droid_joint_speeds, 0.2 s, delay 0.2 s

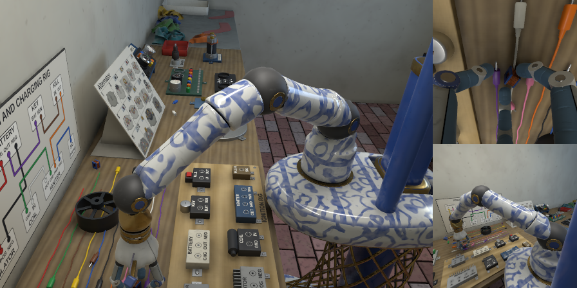R joints -40 58 -8 68 9 55 58, 540 338 32, 0 0 -100, 88 -47 0, 34, tips 0 -25 147, 22 13 146, -21 13 147. Torso joints 583. Base. Camera 411 905 743, -3 -86 -52, -100 0 5

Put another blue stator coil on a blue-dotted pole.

[0.00, 0.00, 0.00, 0.00, 0.00, 0.00, 0.00, 0.81, 0.000, 0.032, 0.010, -0.026, -0.015, 0.005, 0.024, -0.015, 0.005, 0.000, 0.000, 0.000, 0.00]
